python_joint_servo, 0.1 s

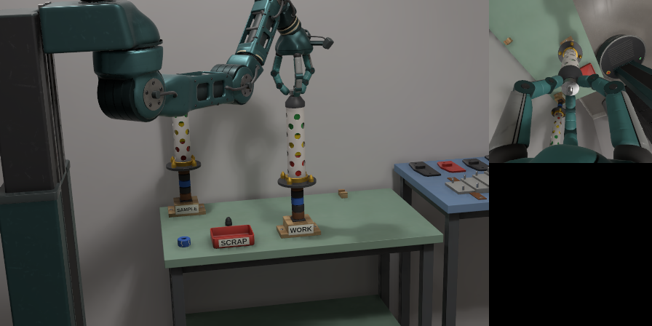R joints -50 78 62 -12 -101 -168, 483 451 394, 0 0 -100, -85 -52 0, 29, tips 0 -23 152, 19 11 152, -20 12 152. Torso joints 572. Base. Camera 130 -1428 721, 11 96 -26, 99 -12 -4
arm.servo_j([-0.881, 1.359, 1.078, -0.218, -1.764, -2.925])
arm.gripper.move(0.029)
arm.move_thumb(0.000, -0.023, 0.152)
arm.move_index(0.019, 0.011, 0.152)
arm.move_middle(-0.020, 0.012, 0.152)
torso.move(0.572)
base.move(0.000, 0.000, 0.000)

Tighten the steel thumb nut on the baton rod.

arm.servo_j([-0.919, 1.394, 0.983, -0.436, -1.785, -2.672])
arm.gripper.move(0.009)
arm.move_thumb(0.000, -0.010, 0.147)
arm.move_index(0.003, 0.002, 0.144)
arm.move_middle(-0.004, 0.003, 0.144)
base.move(0.000, 0.000, 0.001)
